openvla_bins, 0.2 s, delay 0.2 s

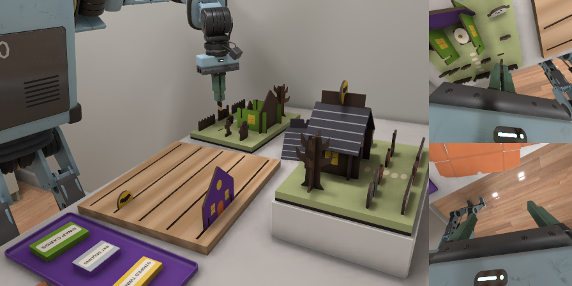R -637 53 407, 5 92 40, -67 33 -67, 110. L 14 -135 1099, 5 92 39, -92 19 -33, 4. Base. Camera 1235, -5 -92 -40

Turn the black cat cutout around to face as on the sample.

128 128 128 128 128 128 255 128 130 129 131 175 148 0 128 128 128
